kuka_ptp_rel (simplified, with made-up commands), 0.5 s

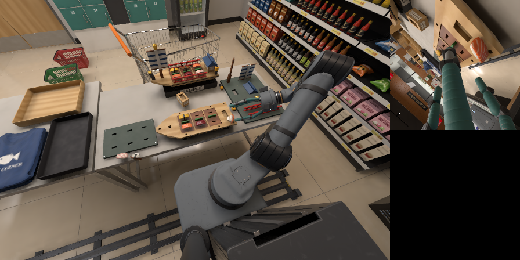R joints 72 -18 44 108 19 93 -101, 410 -205 135, 30 81 -50, -6 -50 -86, 89. Torso joints 725. Base. Camera 6 148 728, 50 -16 -85, -30 -95 0

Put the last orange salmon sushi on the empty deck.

PTP_REL {A1 2.17, A2 3.20, A3 5.12, A4 7.25, A5 9.77, A6 -3.58, A7 -3.55}
